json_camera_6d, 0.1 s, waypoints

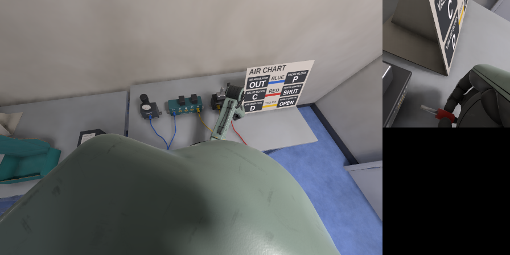R 251 -83 856, -32 33 89, 94 19 27, 2, tips 23 41 129, 25 70 131, 8 54 75, -13 52 67. Base. Camera 1617, 0 -44 -90
{"arm": {"position": [0.251, -0.083, 0.856], "rotation": [0.078, -0.926, 0.370, 0.943, 0.189, 0.275], "gripper": 0.002, "thumb": [0.023, 0.041, 0.129], "index": [0.025, 0.070, 0.131], "middle": [0.008, 0.054, 0.075], "ring": [-0.013, 0.052, 0.067]}, "base": [0.000, 0.000, 0.000]}

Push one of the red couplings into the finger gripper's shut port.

{"arm": {"position": [0.251, -0.083, 0.856], "rotation": [0.078, -0.928, 0.365, 0.944, 0.186, 0.273], "gripper": 0.001, "thumb": [0.025, 0.048, 0.125], "index": [0.026, 0.062, 0.127], "middle": [0.008, 0.054, 0.075], "ring": [-0.013, 0.052, 0.067]}, "base": [-0.001, 0.000, 0.000]}
